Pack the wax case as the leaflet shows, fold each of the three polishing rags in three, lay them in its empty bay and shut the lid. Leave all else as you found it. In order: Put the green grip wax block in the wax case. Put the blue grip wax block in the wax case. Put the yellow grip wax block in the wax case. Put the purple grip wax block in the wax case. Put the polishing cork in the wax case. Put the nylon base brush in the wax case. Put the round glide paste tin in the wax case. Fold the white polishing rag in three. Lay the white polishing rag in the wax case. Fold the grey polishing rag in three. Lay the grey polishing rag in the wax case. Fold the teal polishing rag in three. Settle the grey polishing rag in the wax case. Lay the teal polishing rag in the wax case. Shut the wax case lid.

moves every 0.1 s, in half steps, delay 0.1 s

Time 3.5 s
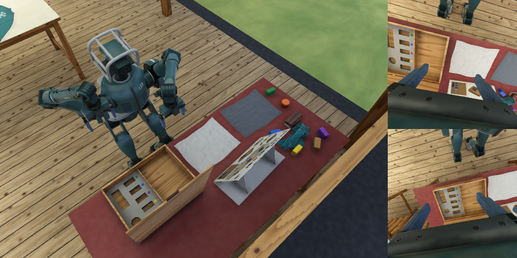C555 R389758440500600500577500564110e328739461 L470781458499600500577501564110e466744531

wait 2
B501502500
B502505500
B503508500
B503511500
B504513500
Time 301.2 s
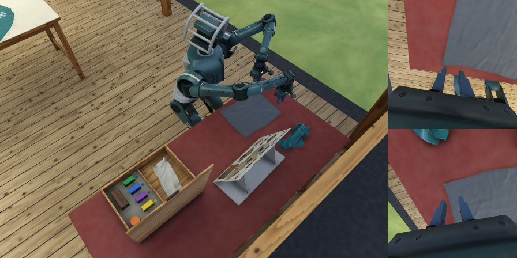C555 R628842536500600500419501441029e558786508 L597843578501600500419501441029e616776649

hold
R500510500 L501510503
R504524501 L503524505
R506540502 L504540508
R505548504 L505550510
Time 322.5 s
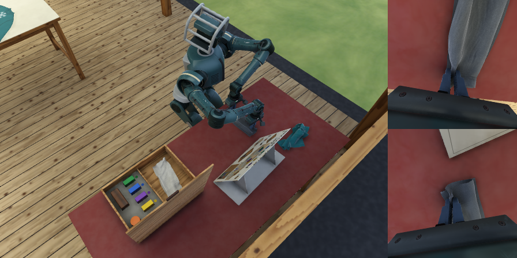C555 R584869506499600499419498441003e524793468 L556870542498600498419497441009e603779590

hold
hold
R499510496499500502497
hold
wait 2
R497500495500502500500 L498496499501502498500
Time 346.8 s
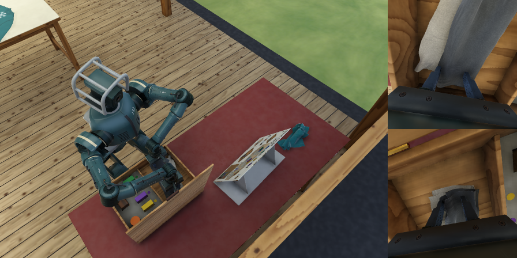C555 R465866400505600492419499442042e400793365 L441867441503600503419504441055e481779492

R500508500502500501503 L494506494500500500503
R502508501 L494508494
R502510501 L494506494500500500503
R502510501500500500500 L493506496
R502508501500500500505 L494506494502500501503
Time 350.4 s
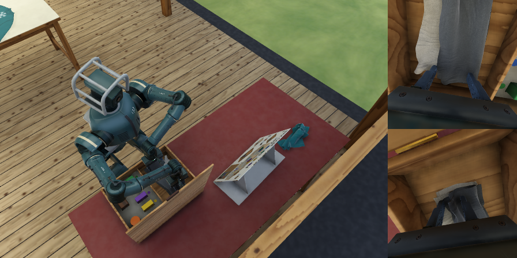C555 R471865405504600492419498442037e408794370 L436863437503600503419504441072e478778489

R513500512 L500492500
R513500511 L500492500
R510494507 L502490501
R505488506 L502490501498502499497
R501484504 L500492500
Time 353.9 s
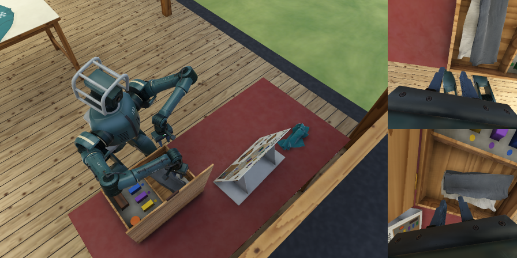C555 R471837408501600500407501536028e405780372 L452839461500600499419499441034e487770524

R496492499500540500500 L532494546e499504563
R495492496500540500500 L532494546
R495492496500540500500 L532494544500500500496
R494492498500538500500 L528494538
R494494498499538502500 L523496532
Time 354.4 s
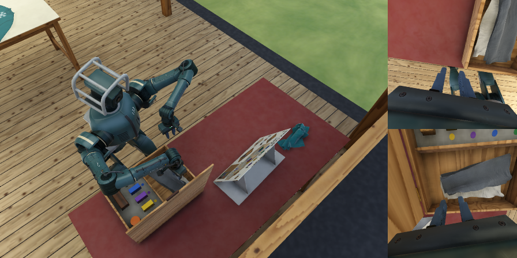C555 R470835408501600500426501567028e403777372 L460837473500600499419499441030e487772541

R494492498502538501500 L518496524
R494492498502540501500e493486502 L512498516
R494492498500538500500 L506498508
R495492496500538500500
R497492497500540500500
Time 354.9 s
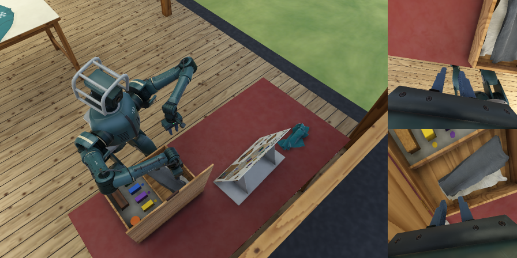C555 R468833407501600500457500590028e401774372 L463837478500600499419499441030e486774549

R495492496500540500500
R494494498500538500500
R495494496500538500500e495486503
R497496495500540500500
R497496497502540501500
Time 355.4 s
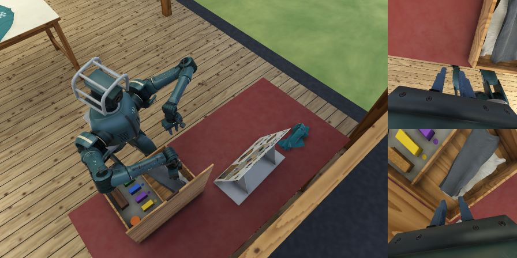C555 R467831406501600499492501600028e400771373 L463837477500600500419499441030e486774548

R495498496502538501500
R495496494500538500500
R497496495500538500500e494486505
R497496495500538500500
R497496497500540500500
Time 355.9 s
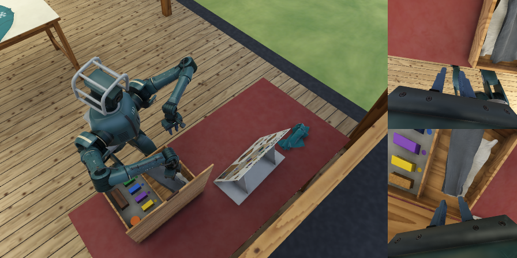C555 R466831405500600500523500597028e398769373 L463837477500600500419499441030e486774548

R497496497500540500500
R497496495500540500500
R495496494502538501500
R495498494502538501500e494488505
R495498494500538500500
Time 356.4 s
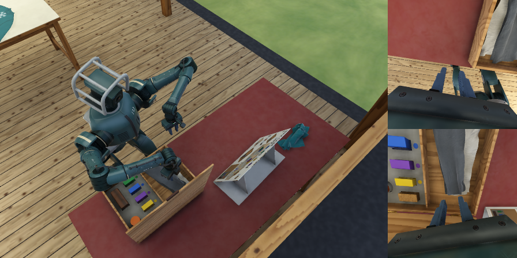C555 R465830404500600500556500583028e397767373 L463837477500600500419499441030e486774548

R497496497500538500500
R497496497500540500500
R497496495500540500500
R497496495500538500500
R495496494502538501500e494488506
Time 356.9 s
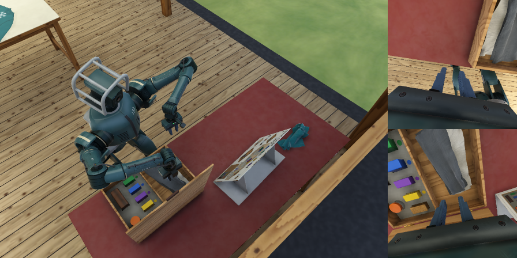C555 R464829403500600499584500555028e395764374 L463837477500600500419499441030e486774548

R497498495502536501500
R498498499500524500500
hold
hold
hold
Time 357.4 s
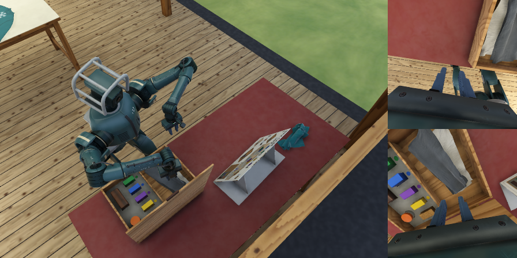C555 R463828402500600500592500539028e394762375 L463837477500600500419500441030e486774548

R499500497500510500500
R497498497500520500500
R499498497500522500500
R499498497500516500500
hold
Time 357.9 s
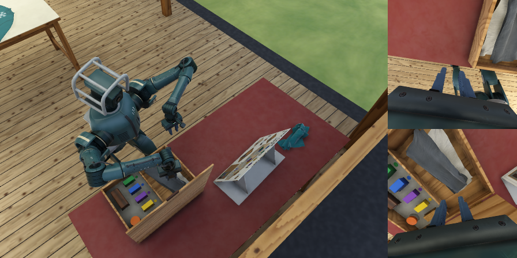C555 R463828402500600500596500527028e394762375 L463837477500600500419500441030e486774548

hold
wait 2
B501502500
B502504500
B502507500
B503509500
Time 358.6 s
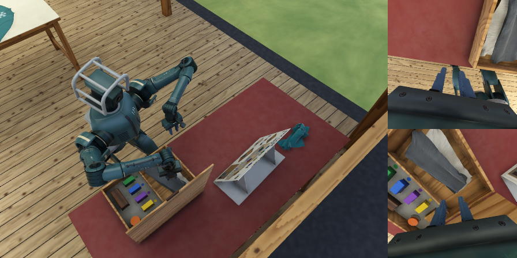C555 R464828402500600500597500526028e395762376 L464837478500600500419500441030e487774549

L500500500 B504511500
B505512500
B505514500
B506516500
B507519500
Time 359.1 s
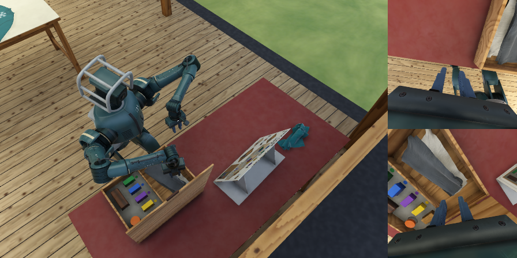C555 R468828406500600500597500526028e399762380 L469837482500600500419500441030e492774553

B508521500
B508523500
B508524500
B509526499
B510527499
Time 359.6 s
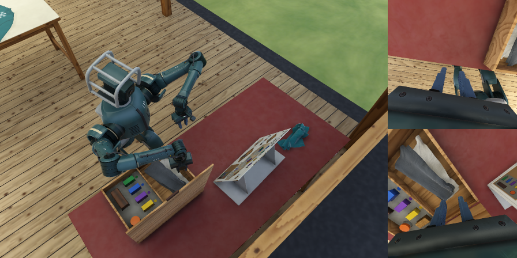C555 R477828414500600500597500526028e408762387 L478837489500600500419500441030e501774560

B511529500
B511531500
B512533500
B513533500
B513535500
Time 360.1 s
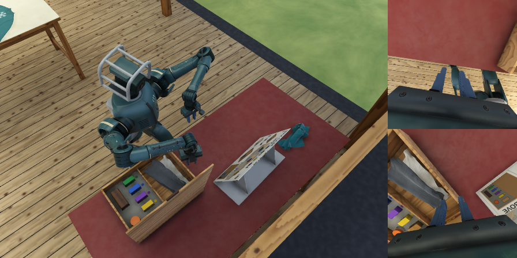C555 R491828425500600499597500526028e424762400 L492837501500600500419500441030e516774573

B513536500
B513537499
B514538499
B515539500
B515540500
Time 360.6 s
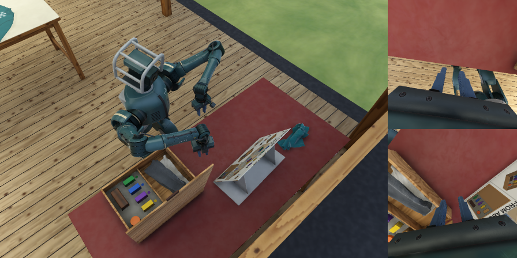C555 R505828437500600500597500526028e436762411 L506837512500600500419500442030e529774583

B515540500
B515541500
B515542500
B515542499
B515542499
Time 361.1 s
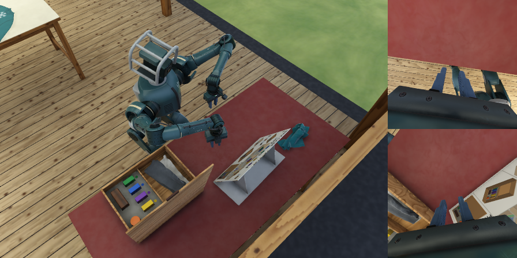C555 R523828451500600500597500526028e454762425 L524837527500600500419500442030e547774598

B515542500
B516542500
B516542500
B515542500
B515542500
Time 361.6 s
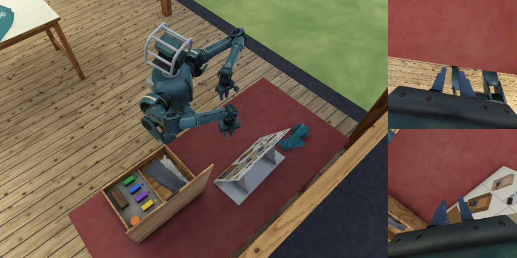C555 R541828466500600500597500525028e472762440 L542837542500600500419499442030e565774613

B515541499
B515540499
B515540500
B514540500
B514539500
